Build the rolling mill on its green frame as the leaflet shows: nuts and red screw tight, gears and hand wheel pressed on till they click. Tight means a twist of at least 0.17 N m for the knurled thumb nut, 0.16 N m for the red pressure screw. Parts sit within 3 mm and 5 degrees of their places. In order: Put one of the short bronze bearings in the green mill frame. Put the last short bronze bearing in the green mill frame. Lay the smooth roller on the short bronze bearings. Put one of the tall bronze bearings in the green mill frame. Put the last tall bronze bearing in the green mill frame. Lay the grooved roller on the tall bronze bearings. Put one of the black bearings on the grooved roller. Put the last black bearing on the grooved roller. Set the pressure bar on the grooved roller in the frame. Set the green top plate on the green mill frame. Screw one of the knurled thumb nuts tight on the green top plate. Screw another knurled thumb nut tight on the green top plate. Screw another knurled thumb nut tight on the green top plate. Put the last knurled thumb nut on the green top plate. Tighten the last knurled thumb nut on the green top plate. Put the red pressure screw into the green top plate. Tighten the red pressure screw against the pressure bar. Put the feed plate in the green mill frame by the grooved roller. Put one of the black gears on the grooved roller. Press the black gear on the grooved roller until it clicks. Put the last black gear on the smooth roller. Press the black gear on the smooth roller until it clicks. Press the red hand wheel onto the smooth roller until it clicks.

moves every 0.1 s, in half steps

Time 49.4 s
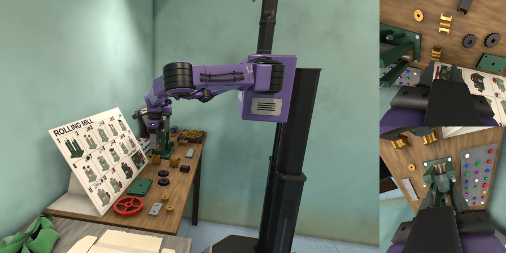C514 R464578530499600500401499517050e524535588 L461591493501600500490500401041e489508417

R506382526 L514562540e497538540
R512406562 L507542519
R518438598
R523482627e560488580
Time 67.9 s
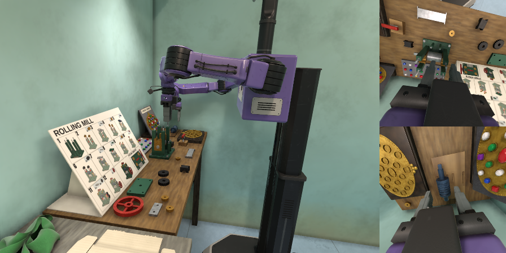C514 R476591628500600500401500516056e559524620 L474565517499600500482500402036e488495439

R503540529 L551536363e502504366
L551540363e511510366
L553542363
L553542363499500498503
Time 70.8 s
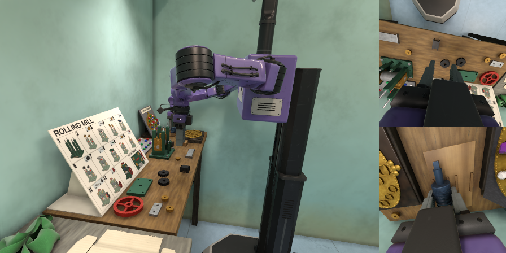C514 R476607631500600500401500516043e556531617 L491578473500600500482500402039e499499392

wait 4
R500480500
R499458496500496500500
R497430482500484500500
R494412459501466502500
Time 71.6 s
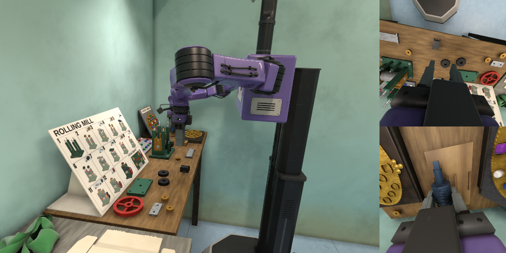C514 R476604631500600500401500513043e557529618 L490578473500600500482500402039e499499392

R495408433501444502500
R491418413500428500500
R489428403500416500500
R487438397500412500500
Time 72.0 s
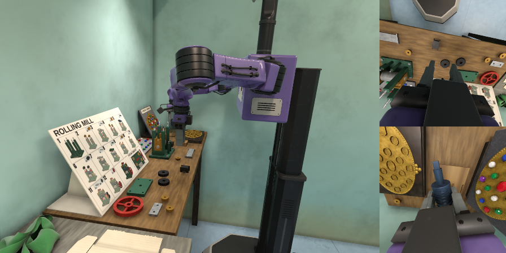C514 R475592621500600501401500486043e558524620 L491578473500600500482500402039e499499392

R487440397500408500500
R488438395500408500500e476488494
R488438395500408500500
R488440395500410500500
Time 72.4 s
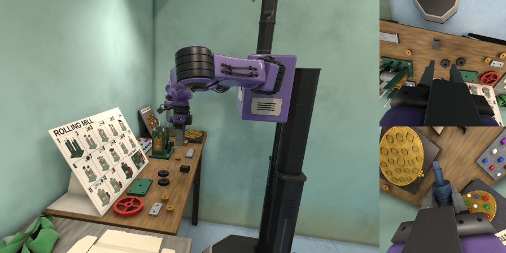C514 R473583603500600501423500436043e555521619 L491578473500600500482500402039e499499393

R489444401500416500500
R489446408500420500500
R491446407500420500500
R490444405500416500500
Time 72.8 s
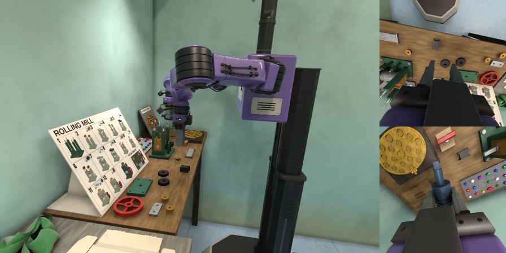C514 R471575589500600501459501409043e550519618 L490578473500600500482500402039e499499393

R490442399500412500500
R489440397500412500500e449482475
R488440395500410500500
R489440397500410500500
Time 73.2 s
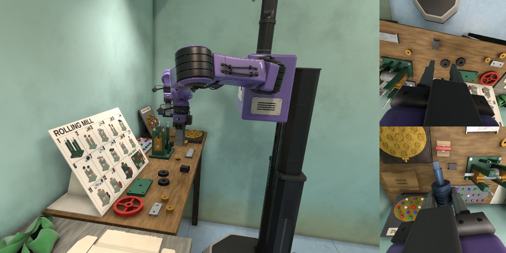C514 R469567573499600501506501400043e542516614 L490578473500600500482500402039e499499393

R489442397500410500500
R489446397500410500500
R489456397499410498500
R489470397499410498500
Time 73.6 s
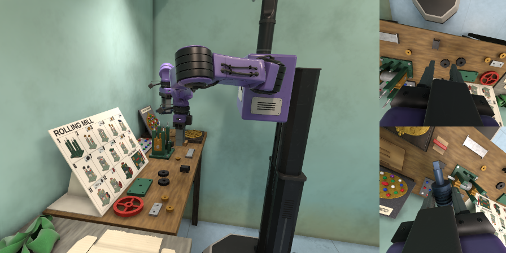C514 R467559557500600501552501415043e533511608 L491578473500600500482500402039e499499393

R489490397500410500500
R490510399498410501500e448500445
R490528399498408501500
R491542402498412501500
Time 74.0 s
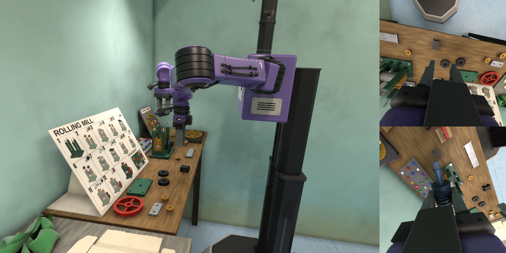C514 R465560541500600500587500450043e524510600 L491578473500600500482500402039e499499393

R492556419500428500500 L502498499
R496568441500448500500
R497574467
R500576485
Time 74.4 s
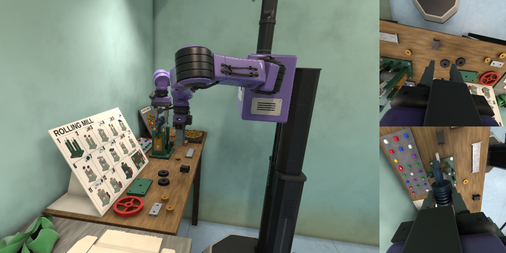C514 R464570530500600500598500481043e519514592 L490578472500600500482500402039e499499392

R501572497
R503566501
R503544501
hold
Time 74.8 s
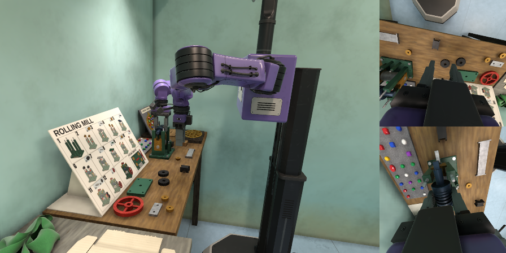C514 R464581529500600500599500483043e520519591 L491578473500600500482500402039e499499392

hold
hold
hold
hold
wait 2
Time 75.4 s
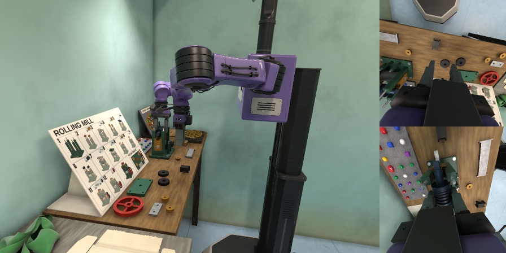C514 R464583530500600500598500483043e520519591 L491578473500600500482500402039e499499392

hold
hold
hold
R503494501
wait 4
R502494499499498503500
R503494501
R503496501
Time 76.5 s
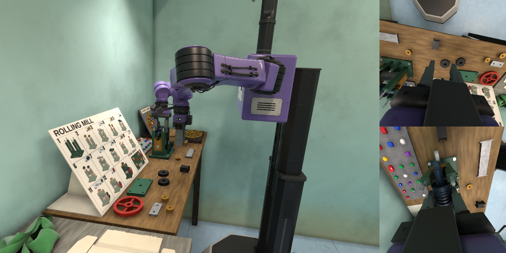C514 R464583530499600500599501483043e520520592 L491578473500600500482500402039e499499392

R501498502
R501500502
R500502500
R502504499
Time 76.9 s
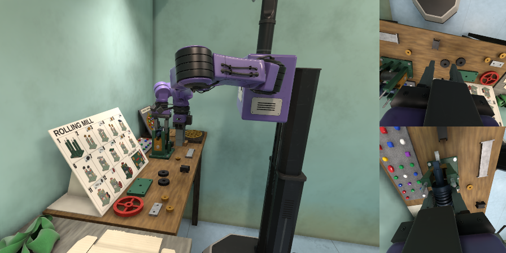C514 R464584530499600499599501483043e520520592 L491578473500600500482500402039e499499392

R502504499
R502506499
R502508499
R502510499
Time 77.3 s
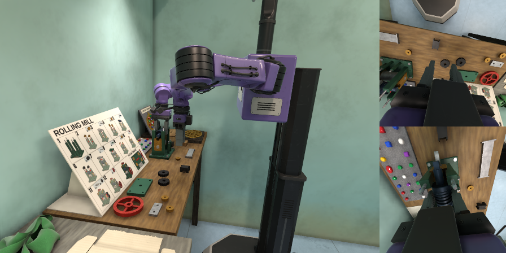C514 R464586530499600499599501483043e521521592 L491578473500600500482500402039e499499392

R502510499e504514499
R502510499
R502508499
R502506499
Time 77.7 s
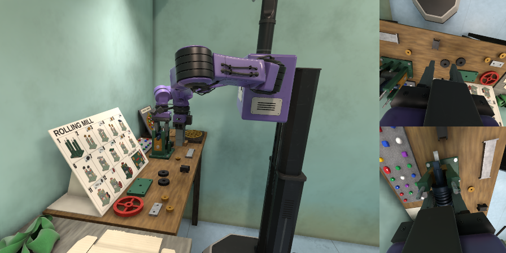C514 R464588530499600500599501484043e521523591 L491578473500600500482500402039e499499392

R500502500
R502500499
hold
hold
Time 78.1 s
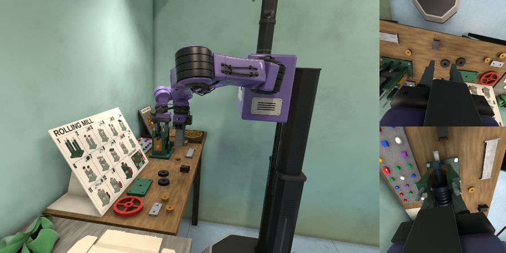C514 R464589530499600500599501484043e521523591 L491578473500600500482500402039e499499392

R502500499500500500510
R502496499500498500507 L500500500
R502478499 L504512505500502500500
R500456500 L508528510500504500500
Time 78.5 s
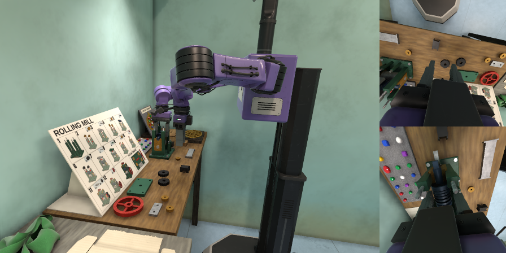C514 R464587530499600500599501484050e521523591 L491579473500600500482500402039e499499393

R500424500 L519556520500506500500e484534524
R501400504 L526578528500508500500
R510388515500494500500 L533596534500508500500
R520390535499484498500 L532600532500508500500
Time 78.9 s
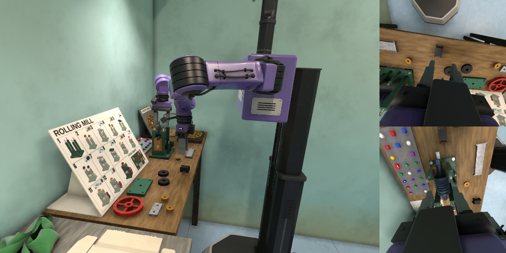C514 R465572531499600500599501486050e520516593 L495591477501600499478500402039e496505398

R538418569499466498500 L525588525e486556536
R553450600501448497500 L515568516e494546522
R565492620502438499500 L507544506503502501500e500530506
R571522629502432499500
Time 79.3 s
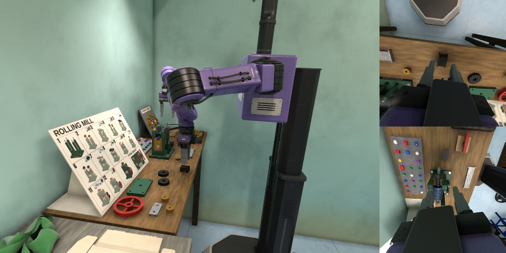C514 R472565545499600500599501512050e529509605 L497601479500600500476500403039e494512403

R572544631501432497500
R572554631501430497500
R571556629501432497500e617502567
R569554625501434497500e612504554
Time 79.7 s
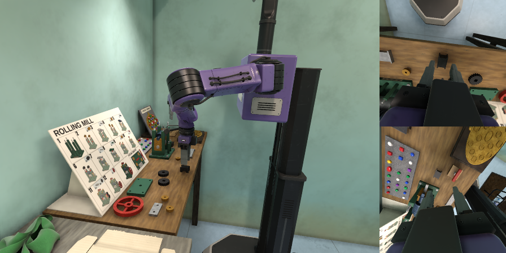C514 R481571563499600500590501543050e546508617 L497602479500600500476500403039e494513402

R559546606502444499500
R546534583502456499500
R529522551
R515510526500486500500
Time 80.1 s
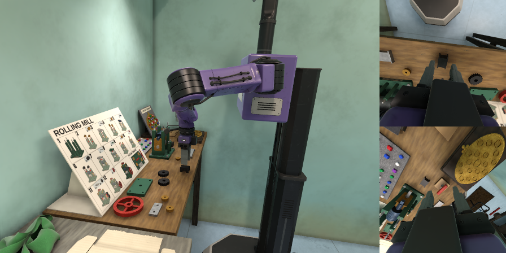C514 R490578578499600500576501565050e559509623 L497602480500600500476500403039e494513402

hold
hold
hold
R500500500
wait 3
R497502499
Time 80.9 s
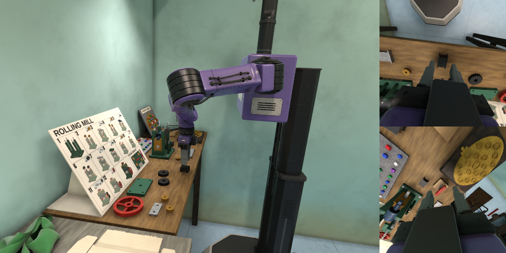C514 R490578579499600500574501567050e560509623 L497602479500600500476500403039e494513402

hold
hold
hold
hold
L500514500
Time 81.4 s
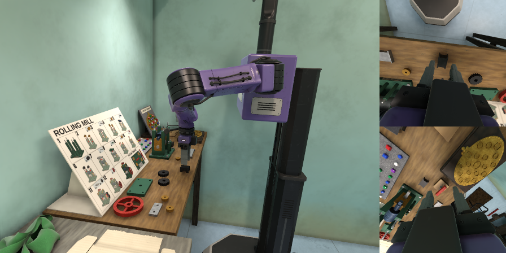C514 R490579579499600500574501567050e560509623 L497602479500600500476500403039e494513402

L498526501498498501500
L498538501
L498540501
L500532500
